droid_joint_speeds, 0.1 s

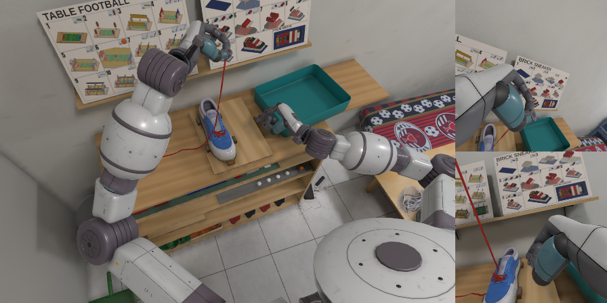R joints 87 56 -57 126 10 -50 110, 780 -104 970, 52 63 -57, 85 -33 41, 0, tips 30 55 100, 26 59 153, 8 55 93. L joints 116 36 -39 101 74 -66 75, 796 24 1329, 8 -85 -51, -99 0 -16, 0, tips 24 -49 134, 28 -65 136, 9 -56 78. Torso joints 315. Base. Camera 176 271 1826, 51 -20 -84, -37 -93 0

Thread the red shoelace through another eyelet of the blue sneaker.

[0.00, 0.01, 0.00, 0.00, 0.00, 0.00, 0.00, 1.00, 0.000, 0.000, 0.000, 0.000, 0.000, 0.000, 0.000, 0.000, 0.000, 0.06, -0.03, 0.00, -0.04, 0.01, -0.04, 0.00, 1.00, 0.000, 0.000, 0.000, 0.000, 0.000, 0.000, 0.000, 0.000, 0.000, 0.000, 0.000, 0.000, 0.00]
